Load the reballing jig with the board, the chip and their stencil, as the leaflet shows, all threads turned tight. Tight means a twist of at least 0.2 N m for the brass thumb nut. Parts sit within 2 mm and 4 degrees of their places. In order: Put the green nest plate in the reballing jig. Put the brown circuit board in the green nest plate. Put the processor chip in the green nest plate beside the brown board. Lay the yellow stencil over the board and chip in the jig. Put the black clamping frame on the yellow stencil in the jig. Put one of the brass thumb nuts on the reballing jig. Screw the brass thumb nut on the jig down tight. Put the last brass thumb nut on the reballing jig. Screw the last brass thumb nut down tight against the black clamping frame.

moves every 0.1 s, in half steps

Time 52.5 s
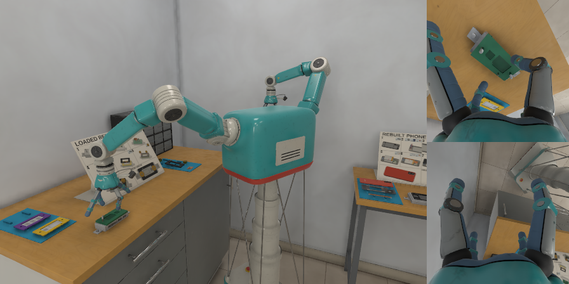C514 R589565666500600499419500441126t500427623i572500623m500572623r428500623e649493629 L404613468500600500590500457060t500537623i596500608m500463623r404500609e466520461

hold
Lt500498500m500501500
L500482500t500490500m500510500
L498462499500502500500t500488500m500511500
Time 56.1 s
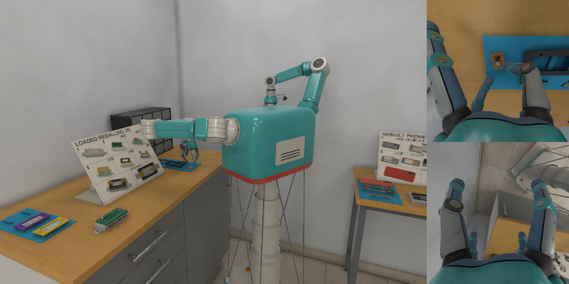C514 R589565666500600499419500441126t500427623i572500623m500572623r428500623e649493629 L466619606500600499406500466028t500521623i597500608m500480623r406500610e429558544

hold
L501498498502508501500
L501500498502518501500
L499502498500532500500
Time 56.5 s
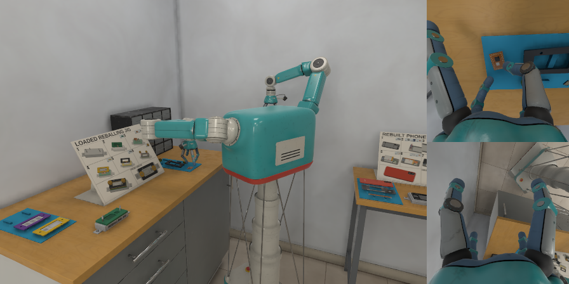C514 R589565666500600499419500441126t500427623i572500623m500572623r428500623e649493629 L466619606500600500404500471028t500521623i597500608m500480623r406500610e429558544

L499504496498542499500
L499504496500548500500
L499504496500552500500
L499504496500546500500
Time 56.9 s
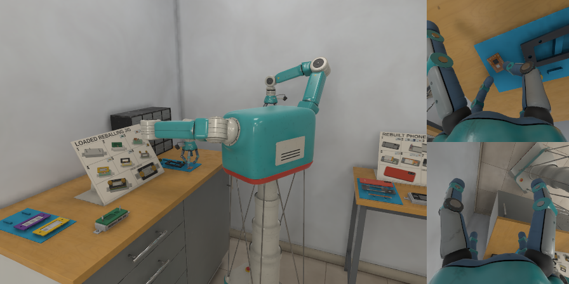C514 R589565666500600499419500442126t500427623i572500623m500572623r428500623e649493629 L466620606500600500400500506028t500521623i597500608m500480623r406500610e428559544

L499506498500538500500
L499508498500524500500
L501508498
L501506498
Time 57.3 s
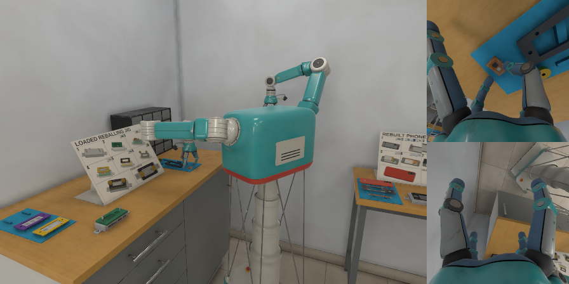C514 R589565666500600499419500442126t500427623i572500623m500572623r428500623e649493629 L466622605500600500403500524028t500521623i597500608m500480623r406500610e428560543

L500502500
hold
hold
L502506499
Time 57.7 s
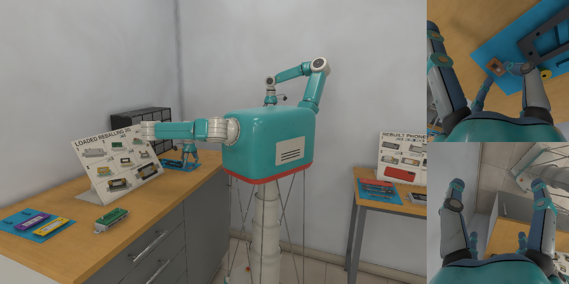C514 R589565666500600499419500442126t500427623i572500623m500572623r428500623e649493629 L466623605500600500403500524028t500521623i597500608m500480623r406500610e428560543

L502516499
L501516498
L501508498
L500502500
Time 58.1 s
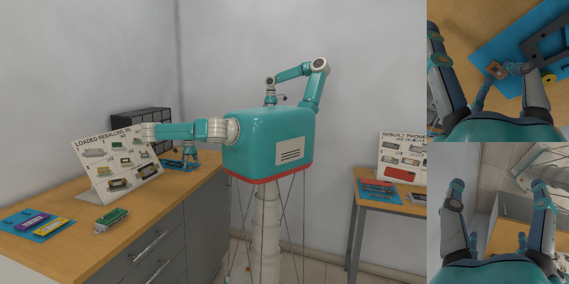C514 R589565666500600499419500442126t500427623i572500623m500572623r428500623e649493629 L466626605500600500403500524028t500521623i597500608m500480623r406500610e429562543

hold
hold
hold
Lt500495500m500505500r498500498
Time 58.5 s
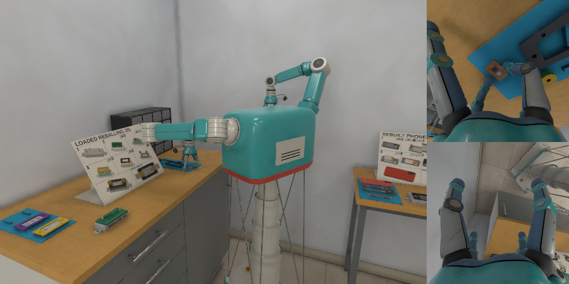C514 R589565666500600499419500442126t500427623i572500623m500572623r428500623e649493629 L466626605500600500403500524028t500521623i597500608m500480623r406500610e429562543

hold
Lt500495500m500506500
Lt500495500m500506500
Lt500495500m500506500
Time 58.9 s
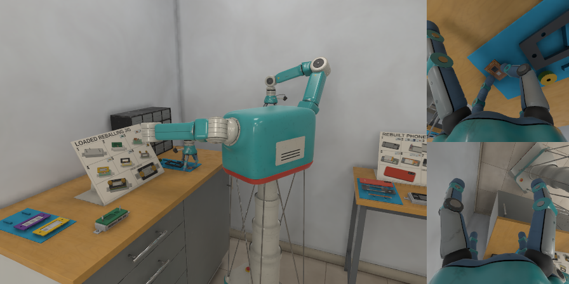C514 R589565666500600499419500442126t500427623i572500623m500572623r428500623e649493629 L466626605500600500403500524018t500515623i597500608m500483624r406500610e429562544

L501500498500500500500t500495500m500505499
Lm500501499
Lt500496497i499500501m500508496r498500498
Lt500493495i495500504m500514493r501500501
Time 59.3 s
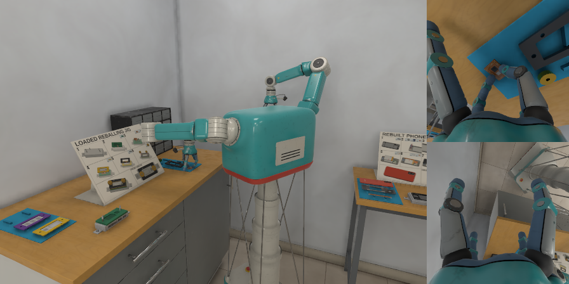C514 R589565666500600499419500442126t500427623i572500623m500572623r428500623e649493629 L466626606500600500403500524014t500512624i597500608m500485624r406500610e429562543

Lt500490494m500518491r504500503
Li495500504r506500504
Li495500504r506500504
Li495500504r506500504
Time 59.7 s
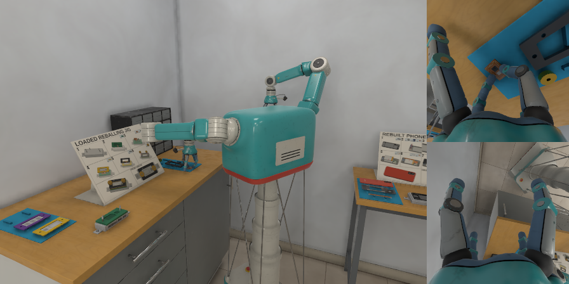C514 R589565666500600499419500442126t500427623i572500623m500572623r428500623e649493629 L466626605500600500403500524014t500513623i591500613m500486624r412500615e429562543

Li494500504r506500504
L498498499i494500504r506500503
L498492499i494500504r506500503
L501484498i494500503r506500503
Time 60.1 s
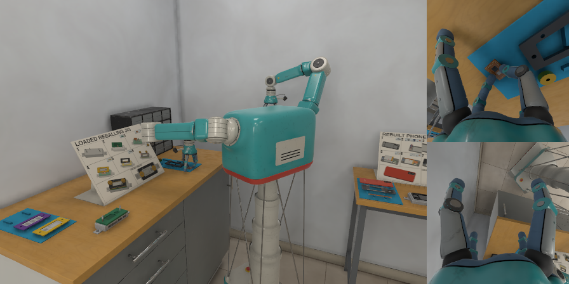C514 R589565666500600499419500442126t500427623i572500623m500572623r428500623e649493629 L466626606500600500403500524014t500513623i584500618m500486624r419500619e429561543

L502476499i494500503r505500503
L502472499
L501472498i495500502r503500501
L501478498
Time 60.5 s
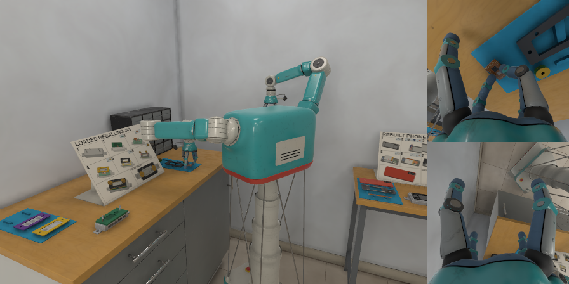C514 R589565666500600499419500442126t500427623i572500623m500572623r428500623e649493629 L466621605500600500403500524014t500513623i578500620m500486624r424500622e428559543

L500486500
L500494500
hold
hold
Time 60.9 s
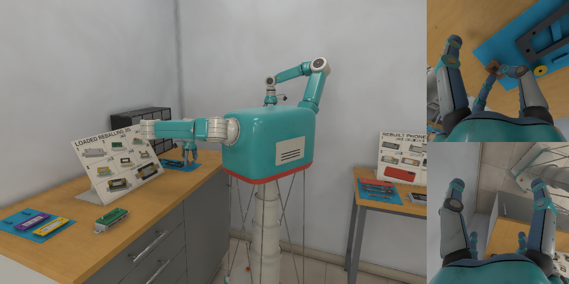C514 R589565666500600499419500442126t500427623i572500623m500572623r428500623e649493629 L466619605500600500403500524014t500513623i576500621m500486624r425500622e428558543

L497480489
L491460474
L479454446
L468462418
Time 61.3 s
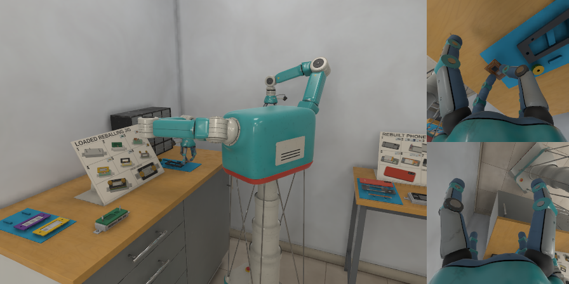C514 R589565666500600499419500442126t500427623i572500623m500572623r428500623e649493629 L463613600500600500403500524014t500513623i575500621m500486624r425500622e426554537

L458470396
L453480384
L450488379499504498500
L452492381499506498500
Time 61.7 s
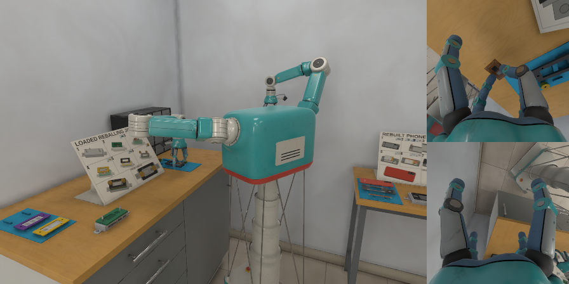C514 R589565666500600499419500442126t500427623i572500623m500572623r428500623e649493630 L453609576500600500403500525014t500513623i575500621m500486624r425500622e426546509

L450494379500508500500
L452494379500508500500
L452494379500508500500
L450494381498508499500
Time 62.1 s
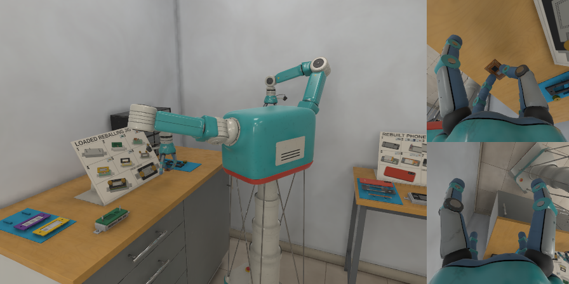C514 R589565666500600499419500442126t500427623i572500623m500572623r428500623e649493630 L443609551501600501405500531014t500513623i575500621m500486624r425500622e439533481

L449494378498508501500e592438415
L450494379499508502500e591448431
L450494379500508500500e586456444
L450494379500510500500e577464460
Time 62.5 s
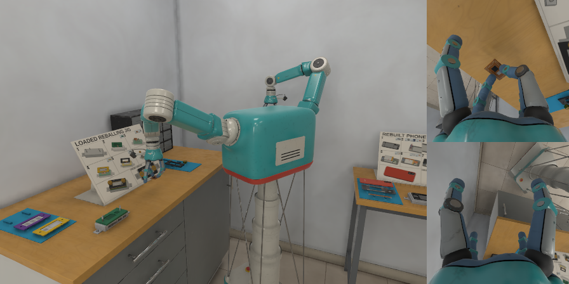C514 R589565666500600499419500441126t500427623i572500623m500572623r428500623e649493629 L432608525500600500407500536014t500513623i575500621m500486624r425500622e458522465

L450496379500510500500e565474469
L450496381500508500500e551486476
L450496381500508500500e539494482
L452498381500508500500e527500487
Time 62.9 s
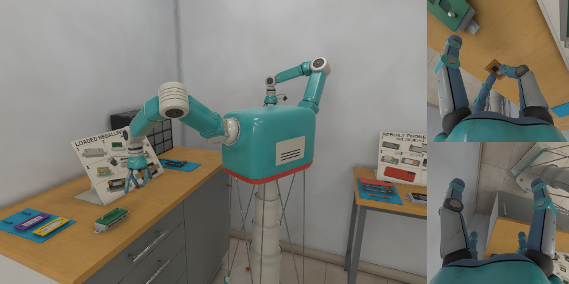C514 R589565666500600499419500442126t500427623i572500623m500572623r428500623e649493629 L421608499500600501409500541014t500513623i575500621m500486624r425500622e470518460

L452502381e514506489
L451506383e503512490
L457514398
L466522417
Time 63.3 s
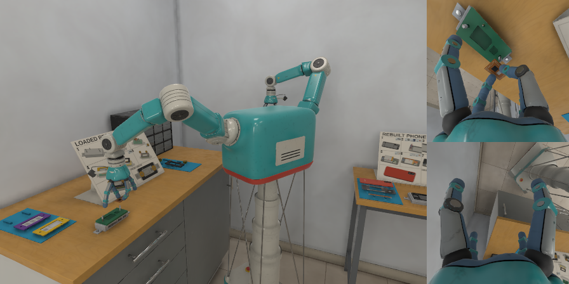C514 R589565666500600499419500442126t500427623i572500623m500572623r428500623e649493629 L410610475501600501410500543014t500513623i575500621m500486624r425500622e471520458

L477526445
L488526471
L495516488
hold
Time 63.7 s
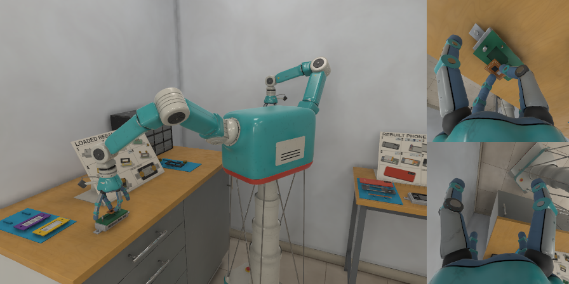C514 R589565666500600499419500442126t500427623i572500623m500572623r428500623e649493629 L407615467500600501410500543014t500513623i575500621m500486624r425500622e468522458

hold
hold
L494504500
L486512498
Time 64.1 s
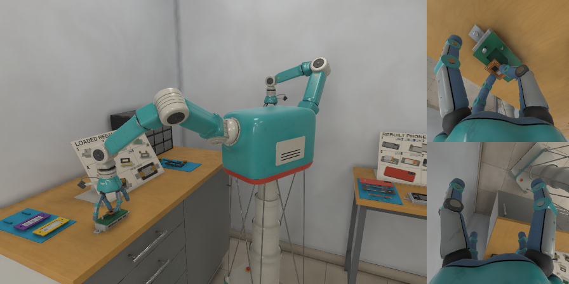C514 R589565666500600499419500442126t500427623i572500623m500572623r428500623e649493629 L406616467500600500410500543014t500513623i575500621m500486624r425500622e467523458

L484518497
L487518496
L494514498
L500508500
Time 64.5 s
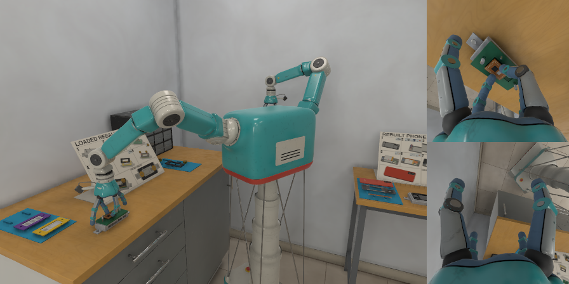C514 R589565666500600499419500442126t500427623i572500623m500572623r428500623e649493629 L404620467500600501410500543014t500513623i575500621m500486624r425500622e464525460

L500504500
hold
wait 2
L502500501
L502502499
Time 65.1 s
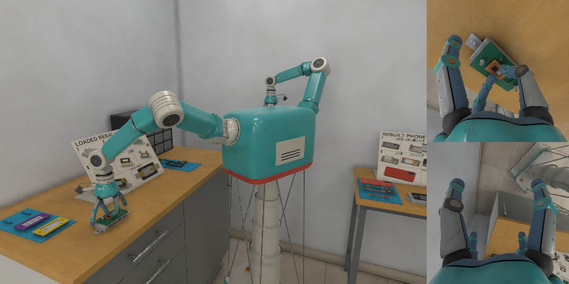C514 R589565666500600499419500442126t500427623i572500623m500572623r428500623e649493629 L404620467500600501410500543014t500513623i575500621m500486624r425500622e463525460

L501502498
L500500500
L501500502
hold
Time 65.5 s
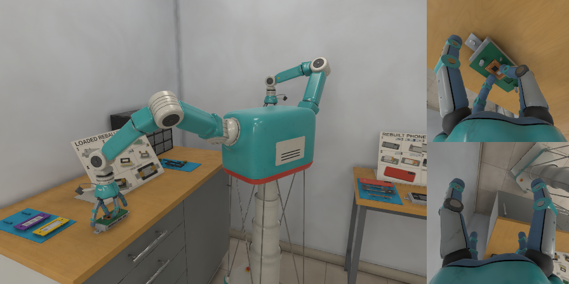C514 R589565666500600499419500442126t500427623i572500623m500572623r428500623e649493629 L404621467500600500410500543014t500513623i575500621m500486624r425500622e463525460

L499500502
L498500501
L498500499
L499500498
L501500496
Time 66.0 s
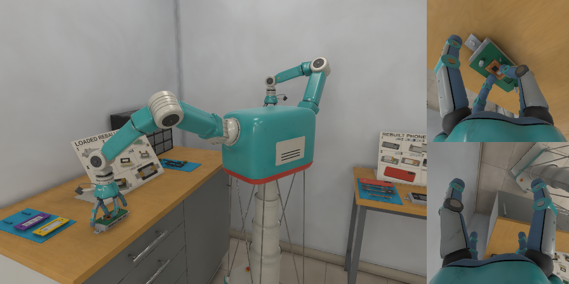C514 R589565666500600499419500442126t500427623i572500623m500572623r428500623e649493629 L404621467500600501410500543013t500513623i575500621m500486624r425500622e463525460

L504500495
L505500497
L504502501
hold
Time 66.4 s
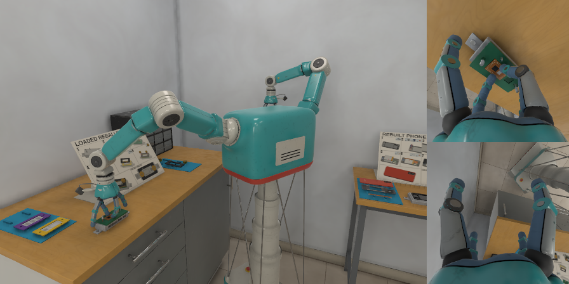C514 R589565666500600499419500442126t500427623i572500623m500572623r428500623e649493629 L404621466500600500410500543013t500513624i575500621m500487624r425500622e463525460

L501502502
L499502502
L500502500
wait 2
L500498500
hold
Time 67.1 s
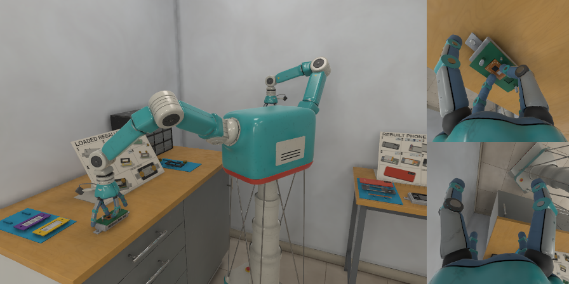C514 R589565666500600499419500442126t500427623i572500623m500572623r428500623e649493629 L404621466500600500410500543013t500513624i575500621m500487624r425500622e463525460

hold
hold
Lt500489494i501500500m500515491r499500500
L500500500t500495497i507500497m500508495r492500497
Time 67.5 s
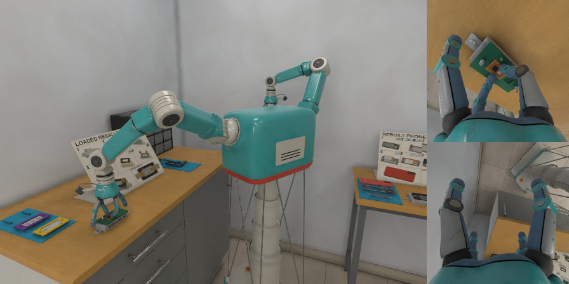C514 R589565666500600499419500442126t500427623i572500623m500572623r428500623e649493629 L404621466500600500410500543013t500513624i576500621m500487624r425500622e463525460

Lt500503499i515500491m500498498r485500492
Lt500507500i515500491m500494500r485500490
Lt500507500i511500493m500493500r487500490
Lt500507501i508500494m500494501
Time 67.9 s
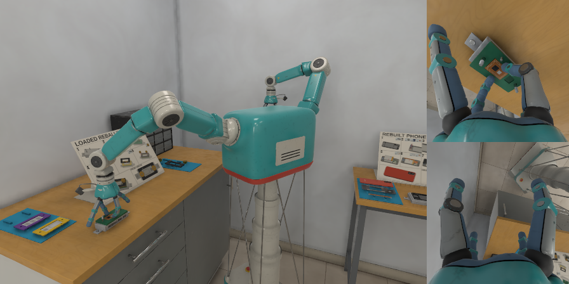C514 R589565666500600499419500442126t500427623i572500623m500572623r428500623e649493629 L404621467500600501410500543024t500519623i592500612m500482623r407500611e463525460

Lt500505501i505500496r495500496
hold
hold
hold
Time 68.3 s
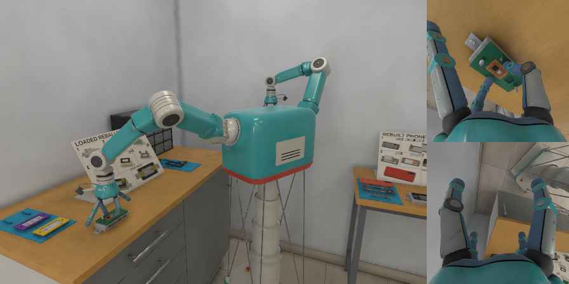C514 R589565666500600499419500442126t500427623i572500623m500572623r428500623e649493629 L404621467500600501410500543028t500521623i596500609m500480623r404500609e463525460

L501494498
L501482498
L506470502t500499500
L519464506
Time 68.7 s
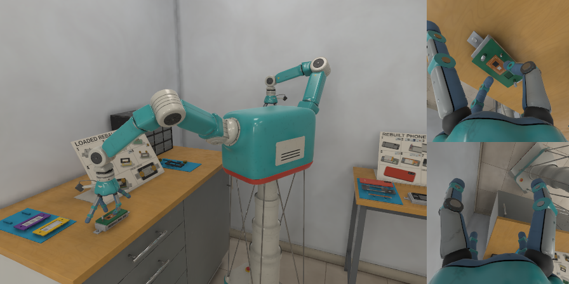C514 R589565666500600499419500442126t500427623i572500623m500572623r428500623e649493629 L405617467500600501410500543029t500522623i596500608m500480623r404500609e465524459

L533466510
L536474511t500499500
L531482509
L515492505
